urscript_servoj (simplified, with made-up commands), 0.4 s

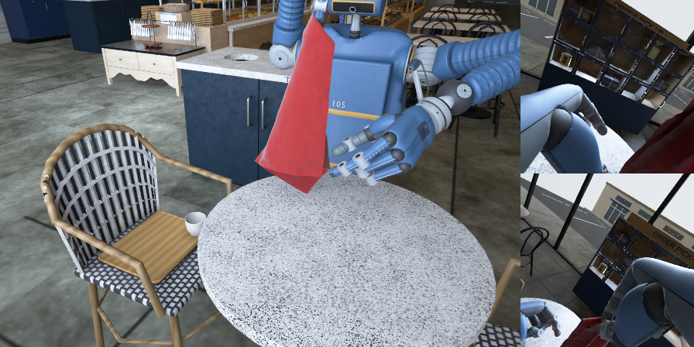R joints 163 -11 22 67 -1 -42 7, 742 81 1274, 22 8 -97, 91 33 24, 0, tips 26 64 197, 30 89 199, 11 72 101, -19 70 90. L joints 128 52 46 105 66 10 -65, 794 182 966, 21 -82 -53, -97 -24 0, 54, tips 27 -20 198, 27 -130 200, 11 -70 120, -18 -65 107. Torso joints 55. Camera 1571 354 1345, -79 -39 -48, -45 90 1
right: servoj([2.8516, -0.1932, 0.3838, 1.1779, -0.0248, -0.7298, 0.1154])
right: rq_move(255)
right: set_thumb([0.026, 0.064, 0.197])
right: set_index([0.030, 0.089, 0.199])
right: set_middle([0.011, 0.072, 0.101])
right: set_ring([-0.019, 0.070, 0.090])
left: servoj([2.2298, 0.9035, 0.7957, 1.8374, 1.1498, 0.1752, -1.1360])
left: rq_move(166)
left: set_thumb([0.027, -0.020, 0.198])
left: set_index([0.027, -0.130, 0.200])
left: set_middle([0.011, -0.070, 0.120])
left: set_ring([-0.018, -0.065, 0.107])
set_torso([0.055])

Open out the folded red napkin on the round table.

right: set_thumb([0.027, 0.073, 0.195])
right: set_index([0.031, 0.081, 0.197])
left: servoj([2.1322, 0.9018, 0.9022, 1.8328, 1.0449, 0.2274, -1.0648])
left: set_index([0.027, -0.129, 0.200])
